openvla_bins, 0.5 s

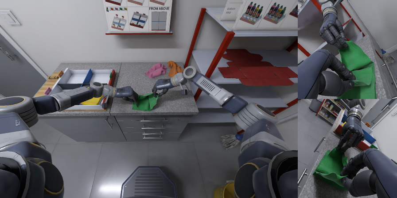R 54 -22 691, -24 57 79, -96 -24 -12, 0, tips 17 46 122, 24 55 125, 6 53 124, -10 43 56, -22 42 51. L -89 11 712, 46 47 75, -87 42 27, 0, tips 14 -40 125, 23 -49 125, 6 -51 126, -10 -43 56, -22 -42 51. Base. Head 0 52. Camera 635, 0 -61 -79

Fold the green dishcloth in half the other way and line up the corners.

132 130 130 128 128 128 2 128 128 128 128 128 128 128 128 128 128 128 128 128 128 128 136 124 121 128 130 130 0 128 128 128 128 128 128 128 128 128 128 128 128 128 128 128 128 128 128 128 128
